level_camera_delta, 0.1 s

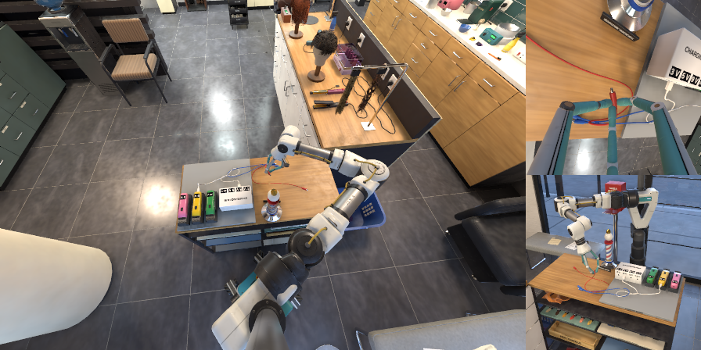R 29 939 564, -33 94 -7, -94 -31 15, 6, tips 0 -9 198, 11 8 199, -6 1 197. Base. Head -42 60. Camera 1027, 0 87 49, 100 0 0

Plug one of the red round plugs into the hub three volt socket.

R444495498487525511494t500506498i486490494m509498497 B500500500 E500500
